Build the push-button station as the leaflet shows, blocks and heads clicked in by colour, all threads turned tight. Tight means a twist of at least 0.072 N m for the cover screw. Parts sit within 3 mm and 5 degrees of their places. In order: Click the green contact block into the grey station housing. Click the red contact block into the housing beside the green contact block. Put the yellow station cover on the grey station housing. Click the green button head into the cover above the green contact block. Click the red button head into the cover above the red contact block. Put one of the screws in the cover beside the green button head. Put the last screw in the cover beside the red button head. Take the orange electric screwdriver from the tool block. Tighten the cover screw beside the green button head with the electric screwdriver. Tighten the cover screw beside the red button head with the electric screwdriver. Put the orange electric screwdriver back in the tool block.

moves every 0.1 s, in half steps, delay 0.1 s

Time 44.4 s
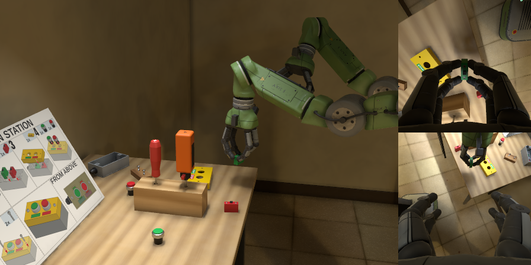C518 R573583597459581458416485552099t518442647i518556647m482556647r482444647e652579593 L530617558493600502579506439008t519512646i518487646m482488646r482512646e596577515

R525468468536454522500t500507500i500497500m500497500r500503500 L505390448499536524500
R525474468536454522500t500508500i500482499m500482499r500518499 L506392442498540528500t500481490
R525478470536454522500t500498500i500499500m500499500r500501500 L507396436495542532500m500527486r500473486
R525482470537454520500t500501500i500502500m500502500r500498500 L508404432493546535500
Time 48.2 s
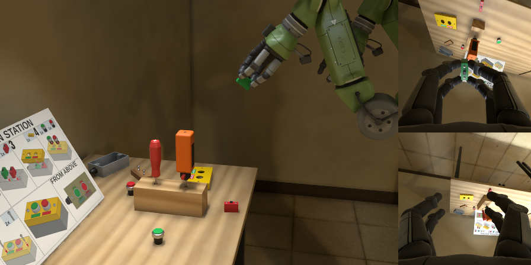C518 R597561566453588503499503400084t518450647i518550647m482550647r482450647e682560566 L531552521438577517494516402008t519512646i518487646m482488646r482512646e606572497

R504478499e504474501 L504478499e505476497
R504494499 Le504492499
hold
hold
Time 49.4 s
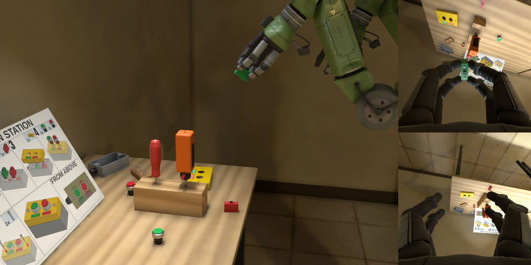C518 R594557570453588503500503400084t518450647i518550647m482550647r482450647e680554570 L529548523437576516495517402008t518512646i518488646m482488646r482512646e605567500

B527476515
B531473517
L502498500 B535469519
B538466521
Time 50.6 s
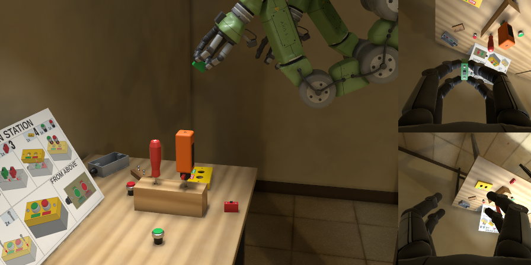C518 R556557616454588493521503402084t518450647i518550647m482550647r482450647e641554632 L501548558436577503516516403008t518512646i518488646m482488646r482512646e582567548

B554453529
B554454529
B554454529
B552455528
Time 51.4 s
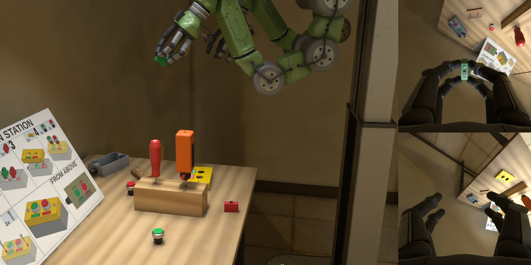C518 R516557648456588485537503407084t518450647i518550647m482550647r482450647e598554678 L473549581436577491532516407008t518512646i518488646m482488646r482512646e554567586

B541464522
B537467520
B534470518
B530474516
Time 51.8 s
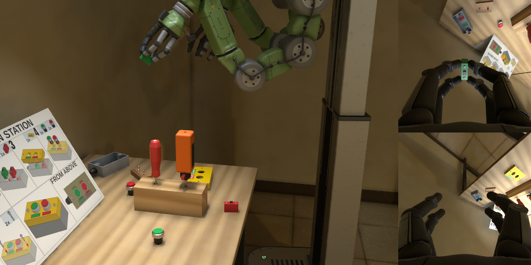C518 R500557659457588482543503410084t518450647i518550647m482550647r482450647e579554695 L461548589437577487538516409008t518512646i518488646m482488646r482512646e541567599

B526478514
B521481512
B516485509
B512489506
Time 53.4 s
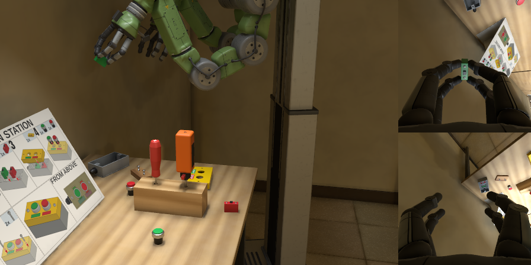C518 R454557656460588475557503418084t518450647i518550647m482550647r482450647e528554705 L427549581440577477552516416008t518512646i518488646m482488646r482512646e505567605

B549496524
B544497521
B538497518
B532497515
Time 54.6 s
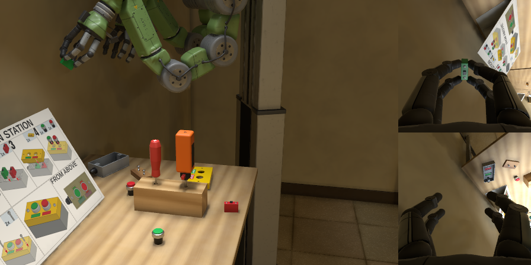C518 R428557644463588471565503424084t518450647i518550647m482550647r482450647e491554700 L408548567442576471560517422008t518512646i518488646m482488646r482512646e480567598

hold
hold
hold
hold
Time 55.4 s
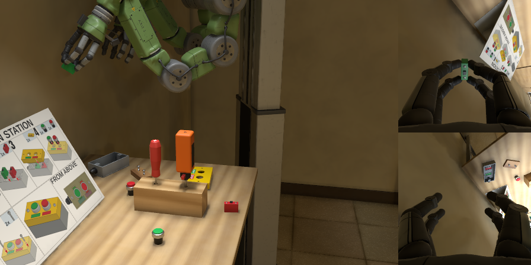C518 R427557644463588471565503424084t518450647i518550647m482550647r482450647e491554700 L408553570446580475550507413008t518512646i518488646m482488646r482512646e481567599

L511568547482554468500
L513582548484556468500t500485493i500522489m500521490r500480491
L513594546488556469500
L511606543490556467500
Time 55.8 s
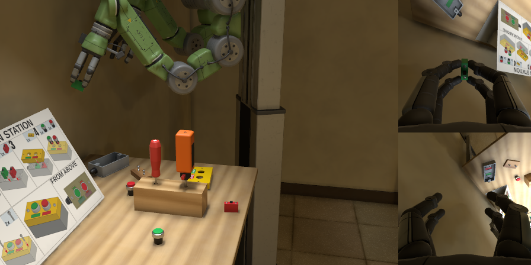C518 R427557644463588471565503424084t518450647i518550647m482550647r482450647e491554700 L410569580458589484509487401008t518512646i518488646m482488646r482512646e486569603

L508610538494552468500
L507614536499548467500
L506614532503544466500t500484492i500523488m500522489r500478489
L506610530505540466500t500482491i500526486m500525487r500476488
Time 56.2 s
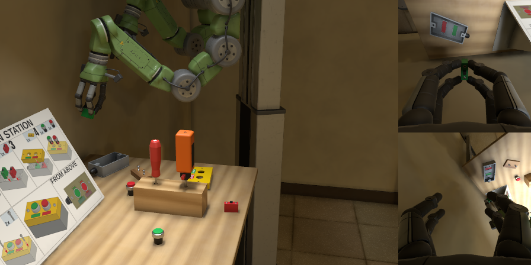C518 R426557644463588471565503424084t518450647i518550647m482550647r482450647e491554700 L413595589478597494467487406008t518512646i518488646m482488646r482512646e489576606

L505588526504532472500t500480489i500529484m500527485r500473485
L506564520502524480500t500480490r500473486
L505540513502516488500
L504524509502510492500
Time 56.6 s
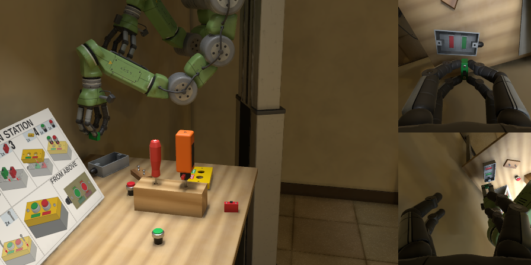C518 R426557644463588471565503424084t518450647i518550647m482550647r482450647e491554700 L414613594497600499445498416008t519511646i518488646m482488646r482512646e487579607

L503512505501506496500t500486493i500521490m500519491r500481491
L502504502t500486494
L502502502500500500500r500481492
hold
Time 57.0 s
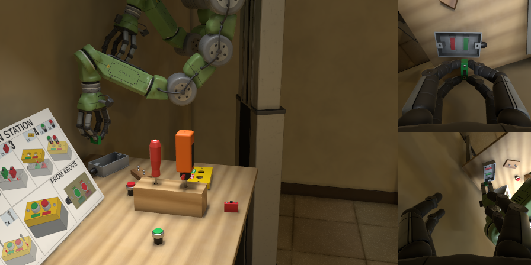C518 R427557644463588471565503424084t518450647i518550647m482550647r482450647e491554700 L414616595500600500442500418008t519512646i518488646m482488646r482512646e486579607

L502498500
hold
L504500499
L512512492502500502500
L522524484505500507500
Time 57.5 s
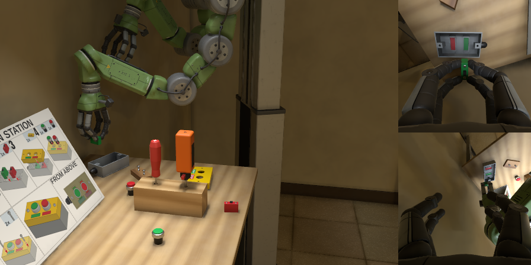C518 R426557644463588471565503424084t518450647i518550647m482550647r482450647e491554700 L414616595500600500442500418008t519512646i518488646m482488646r482512646e486580607

L532536476506500509500
L536544473506498509500
L529548479504498509500
L517548487503500507500
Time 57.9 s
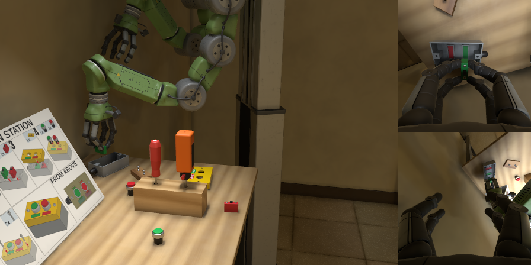C518 R427557644463588471565503424084t518450647i518550647m482550647r482450647e491554700 L420624590494600504443500418008t519512646i518488646m482488646r482512646e495585606

L507544495
L502536500t499485493i500522490m500520491r500479490
L502522502t499486493i500521490m500518492r500480491
L502512502
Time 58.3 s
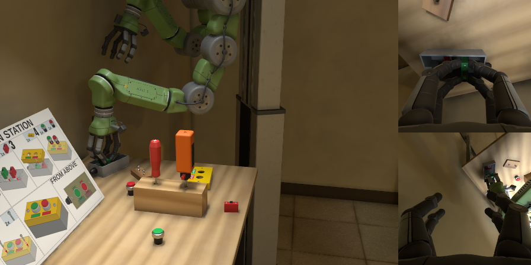C518 R427557644463588471565503424084t518450647i518550647m482550647r482450647e491554700 L422634588491599506443500418008t519512646i518488646m482488646r482512646e499587606

L504508503r500481491
L504506501
L504502499
L504500499
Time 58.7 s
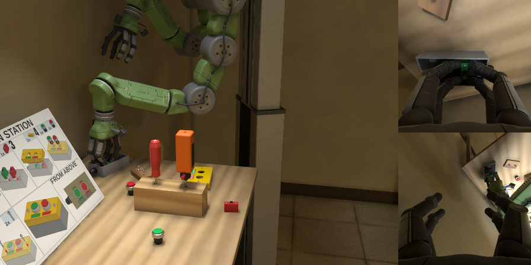C518 R427557644463588471565503424084t518450647i518550647m482550647r482450647e491554700 L422636588491599506443500418008t518512646i518488646m482488646r482512646e500587607

L502502500495500493500
L499502504492500488500
L495502505492500490500
L497504505494500491500
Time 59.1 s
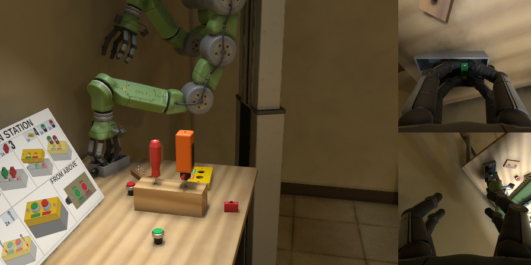C518 R427557644463588471565503424084t518450647i518550647m482550647r482450647e491554700 L422637588496600503443500418008t518512646i518488646m482488646r482512646e498587607

hold
L502502502t500484492i500523488m500522489r500478489
Lt500482491i500526486m500524487r500475487
L502502500500500500500t500480490i500528485m500527486r500473486
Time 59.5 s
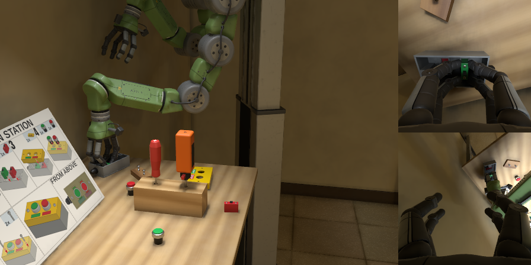C518 R427557644463588471565503424084t518450647i518550647m482550647r482450647e491554700 L422637588500600500443500418008t518512646i518488646m482488646r482512646e496586607

Lt500476486i500534479m500533480r500467480
L504510503t500464475i500548461m500547462r500453462
L507520504500500498500t500460468i500553450m500552452r500448451
L509526504501500496500t499460468i500553449m500552451
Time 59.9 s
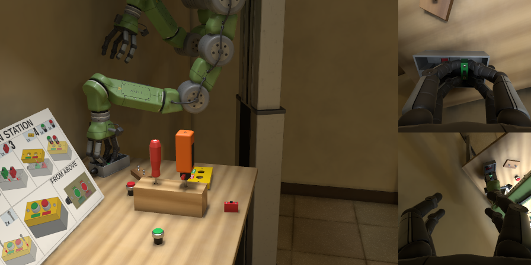C518 R427557644463588471565503424084t518450647i518550647m482550647r482450647e491554700 L421638588500600500443500418007t519511645i518488646m482489645r482510645e496586607

L512532502m500550453r500450453
L514532503t498461470i500553451m500550452r500450452
hold
hold
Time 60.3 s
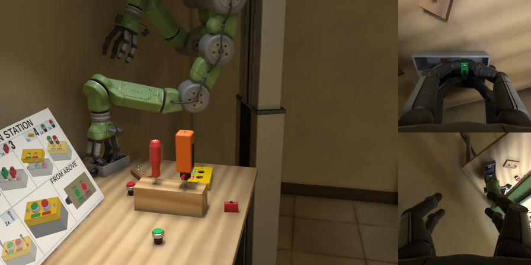C518 R427557644463588471565503424084t518450647i518550647m482550647r482450647e491554700 L421638589500600499443499418006t519510645i518488645m482491644r482509645e495586607

L508516502
L504502501502500498500t499468479i500545467m500542467r500457467
L502500500t500488495i500518492m500517492r500483492
Lt500501500i500501500m500500501r500500501
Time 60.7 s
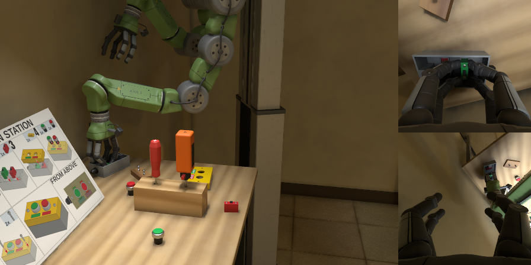C518 R426557644463588471565503424084t518450647i518550647m482550647r482450647e491554700 L421638588501600500443500418006t519510645i518488645m482491645r482509645e495586607

Lt500501500i500499500m500499500r500501500
Lt499501500r500501500
hold
Lm500501499r500499499
Lt500499499
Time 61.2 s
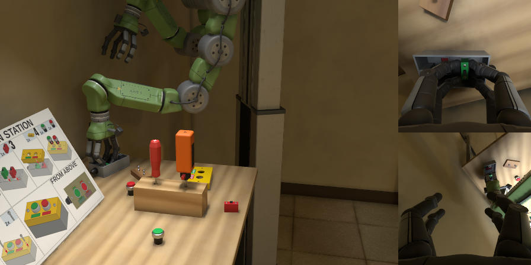C518 R427557644463588471565503424084t518450647i518550647m482550647r482450647e491554700 L421638588500600500443500418012t519513645i518486646m482488645r482512646e495586607

hold
Li500502499
Lt500499499r500498499
L504500501m500502499
L504494501
L502484500t500498499
L500462500
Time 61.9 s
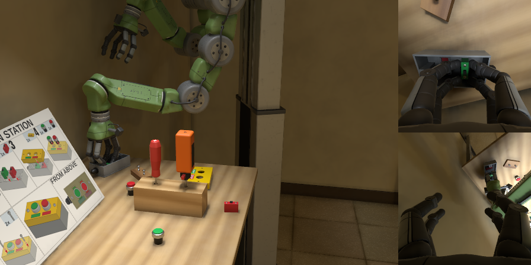C518 R426557644463588471565503424084t518450647i518550647m482550647r482450647e491554700 L422638588501600500443500418012t519514645i518486645m482488645r482512645e496586607

L502440498500500502500t500501500i500499500m500499500r500501500
L502422488497500505500t499507501i500494501m500492501r500507501
L508414471494498509500t499509501i500492501m500490501r500510501
L513420439492494517500t499509501m500491501r500511501
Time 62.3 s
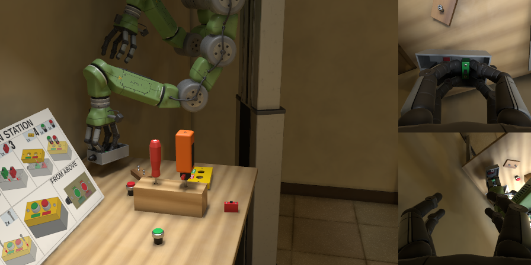C518 R426557644463588471565503424084t518450647i518550647m482550647r482450647e491554700 L422624586497600498443497418018t519518645i518483646m482485645r482516646e495585606

L518432412489492524500t499507501r500508501
L522440402486492526500m500498501r500506500
L523438401486492528500t500496499i500507498m500507499r500493498
L522440402486492528500t500485496i500520493m500520493r500477492
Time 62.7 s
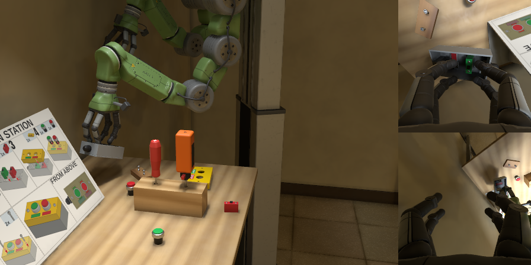C518 R427557644463588471565503424084t518450647i518550647m482550647r482450647e491554700 L425609567479597490450481416032t518526646i518478646m482478646r482525647e498584603

L524444405486492528500t500475490i500533484m500533484r500464484
L532446404485490525500t500502501i500495501m500495501r500503501
L544448407483490521500t500510504i500483506m500484506r500515506
L559454414485490515500
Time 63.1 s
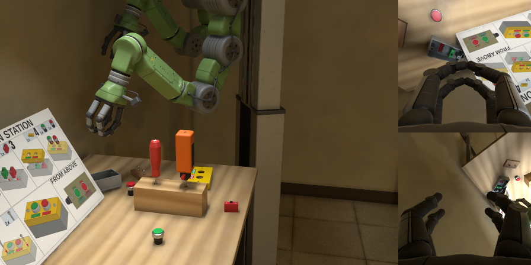C518 R426557644463588471565503424084t518450647i518550647m482550647r482450647e491554700 L430596545462590478461463416004t518514643i518494641m482491642r482509642e502585599

L572462419486488509500e520506484
L583468425487486505500e520504484
L588470430487486501500e520502484
L589472433488486500500e517498485
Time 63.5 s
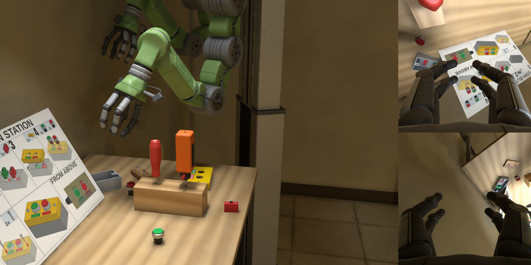C518 R427557644463588471565503424084t518450647i518550647m482550647r482450647e491555700 L446588526458584466471452417027t518522646i518479646m482479647r482521647e507586595

L593476435488486498500e518498483
L599480445491486494500e518496483
L605484454496486491500e518494483
L610490463499484487500e518494483
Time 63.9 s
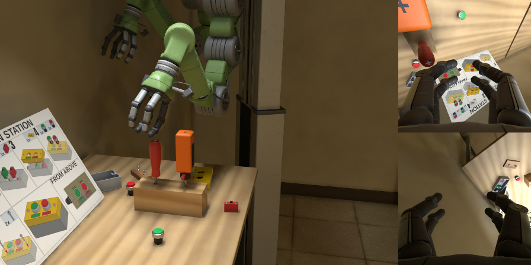C518 R427557644463588471565503424084t518450647i518550647m482550647r482450647e491555700 L467584512464583457479447418028t518522646i518478646m482479647r482521647e511585591

L612496472501484484500e517494485
L614504483508484483500e518492481
L610512492516484483500
L590524510524486483500
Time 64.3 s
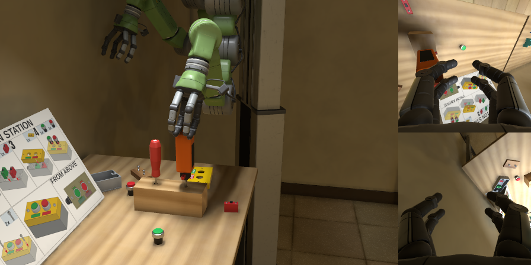C518 R427557644463588471565503424084t518450647i518550647m482550647r482450647e491554700 L492584506478587457483453414028t518522646i518478646m482479647r482521647e516584587

L570534525530488484500
L560540535536488485500
L558556545544488485500
L553574550544488485500
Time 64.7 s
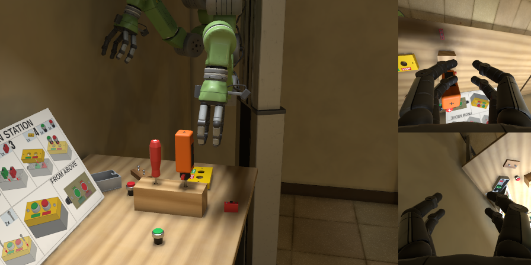C518 R427557644463588471565503424084t518450647i518550647m482550647r482450647e491555700 L508593512492597479487478403028t518522646i518478646m482479647r482521647e519577588

L537592536533490488500e505488515
L522606521518494493500e503512517
L515608507507498497500e502528519
L512596502
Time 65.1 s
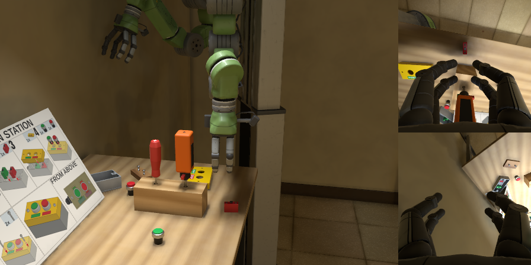C518 R427557644463588471565503424084t518450647i518550647m482550647r482450647e491554700 L516615519500600501492501400028t518522646i518478646m482479647r482521647e520572592

L510564500
L510536500
L510520502
L508512502
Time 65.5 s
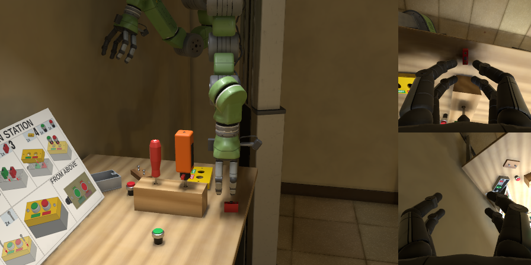C518 R427557644463588471565503424084t518450647i518550647m482550647r482450647e491555700 L518628519500600501492501400028t518522646i518478646m482479647r482521647e521578594

L506506501
hold
hold
hold
hold
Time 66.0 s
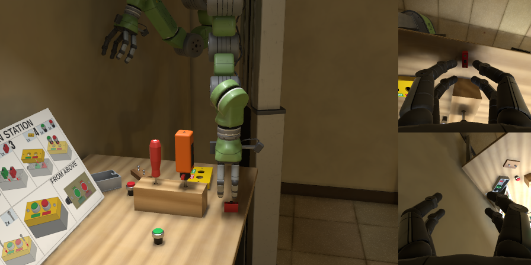C518 R427557644463588472565503424084t518450647i518550647m482550647r482450647e491555700 L519629519500600500492500400028t518522646i518478646m482479647r482521647e521579595

hold
L499498504
hold
L499498504
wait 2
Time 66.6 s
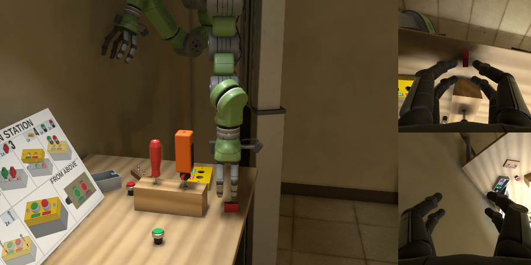C518 R427557644463588471565503424084t518450647i518550647m482550647r482450647e491555700 L519629519500600500492500400028t518522646i518478646m482479647r482521647e521579595

L504502503
L512520500
L521538498
L515542497498500498500
L506534499
